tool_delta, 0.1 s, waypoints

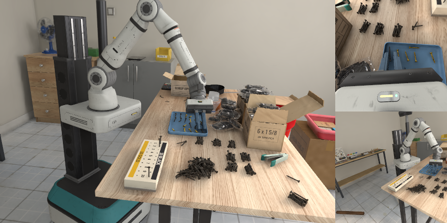R 154 390 939, 7 71 -71, -100 1 -9, 12. Base. Camera 412, 1 33 94, 100 -4 0

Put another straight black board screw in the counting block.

R499501501500499501500 B499500500
